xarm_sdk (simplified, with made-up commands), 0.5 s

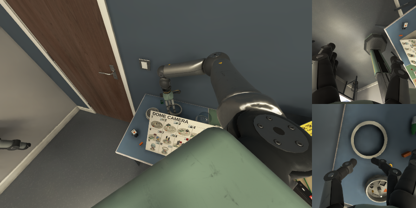R 528 -425 84, -8 -24 -97, -89 45 -3, 34, tips 0 -27 145, 23 103 129, 0 25 147, -23 103 129. L 380 299 467, 0 0 -100, 0 -100 0, 126, tips 0 76 145, 23 -74 147, 0 -74 147, -23 -74 147. Base. Camera 118 -41 756, 53 -32 -78, -52 -86 0
right.set_servo_cartesian([527.6, -425.1, 84.0, -178.0, -14.5, -117.0])
right.set_gripper_position(227)
right.move_thumb(0.0, -26.6, 145.1)
right.move_index(23.0, 102.9, 128.7)
right.move_middle(0.0, 24.7, 146.6)
right.move_ring(-23.0, 102.9, 128.7)
left.set_servo_cartesian([380.2, 299.0, 467.0, -179.9, 0.1, 0.0])
left.set_gripper_position(850)
left.move_thumb(0.0, 75.7, 144.9)
left.move_index(23.0, -74.0, 146.6)
left.move_middle(0.0, -74.0, 146.6)
left.move_ring(-23.0, -74.0, 146.6)
base.move(0.0, 0.0, 0.0)

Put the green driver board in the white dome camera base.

right.set_servo_cartesian([619.5, -383.4, 84.3, -177.8, -14.7, -117.2])
right.set_gripper_position(224)
right.move_thumb(0.0, -26.9, 145.3)
right.move_index(23.0, 102.5, 128.2)
right.move_middle(0.0, 24.4, 146.9)
right.move_ring(-23.0, 102.5, 128.2)
left.set_servo_cartesian([381.1, 300.5, 466.6, -180.0, 0.0, -0.1])
base.move(0.1, 0.1, 0.0)
